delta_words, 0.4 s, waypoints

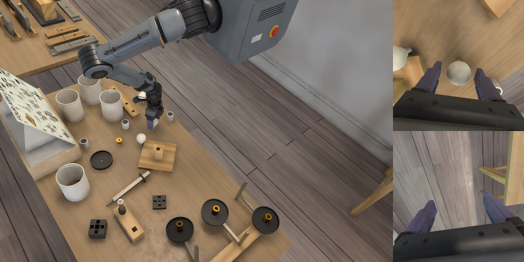R -37 945 1404, 0 100 0, -77 0 -64, 94. L -82 1086 919, 0 100 0, 34 0 94, 68. Base. Camera 1145, 10 77 63, 99 -12 0

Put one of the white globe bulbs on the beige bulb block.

R right 0 L down 4 tipaway 0 close 40 B500500500
